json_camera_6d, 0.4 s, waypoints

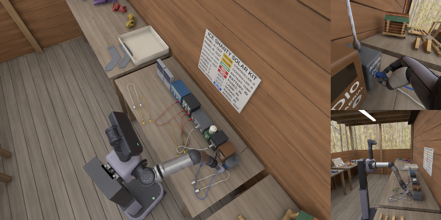R 446 429 1487, 56 10 82, 51 74 -44, 2, tips 12 29 103, 13 49 105, 6 38 53, -8 36 47. Base. Camera 2340, 1 -52 -86
{"arm": {"position": [0.446, 0.429, 1.487], "rotation": [0.657, -0.660, -0.364, 0.505, 0.744, -0.436], "gripper": 0.002, "thumb": [0.012, 0.029, 0.103], "index": [0.013, 0.049, 0.105], "middle": [0.006, 0.038, 0.053], "ring": [-0.008, 0.036, 0.047]}, "base": [0.000, 0.000, 0.000]}

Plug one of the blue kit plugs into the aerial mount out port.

{"arm": {"position": [0.453, 0.424, 1.489], "rotation": [0.654, -0.663, -0.365, 0.509, 0.742, -0.436], "gripper": 0.000, "thumb": [0.018, 0.053, 0.092], "index": [0.018, 0.025, 0.093], "middle": [0.006, 0.038, 0.053], "ring": [-0.008, 0.035, 0.048]}, "base": [0.000, -0.001, 0.000]}
